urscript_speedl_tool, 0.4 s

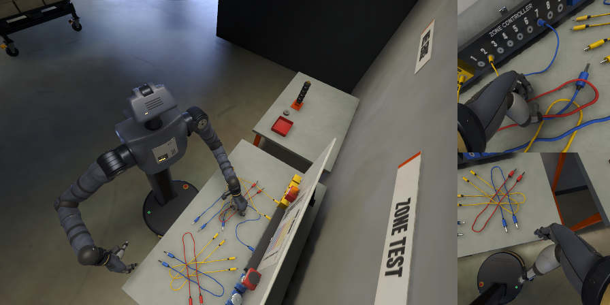R -348 1174 178, 24 77 59, 40 48 -78, 96, tips 15 -12 123, 21 106 124, 4 106 125, -13 107 122, -28 104 102. L 193 1308 452, -14 98 -15, -76 0 65, 15, tips 17 -26 107, 17 -68 108, 6 -43 74, -10 -40 66, -21 -39 60. Base. Camera 1311, 9 82 57, 99 -11 0

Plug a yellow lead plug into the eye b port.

speedl(in_tool([0.000, 0.000, 0.000, 0.00, 0.00, 0.00]), a=5) # right
rq_move(0) # right
set_thumb([0.000, 0.000, 0.000]) # right
set_index([0.000, 0.000, 0.000]) # right
set_middle([0.000, 0.000, 0.000]) # right
set_ring([0.000, 0.000, 0.000]) # right
set_little([0.000, 0.000, 0.000]) # right
speedl(in_tool([-0.002, -0.001, 0.012, 0.00, 0.00, 0.00]), a=5) # left
rq_move(216) # left
set_thumb([0.000, 0.000, 0.000]) # left
set_index([0.000, 0.000, 0.000]) # left
set_middle([0.000, 0.000, 0.000]) # left
set_ring([0.000, 0.000, 0.000]) # left
set_little([0.000, 0.000, 0.000]) # left
set_base([0.000, 0.000, 0.000])
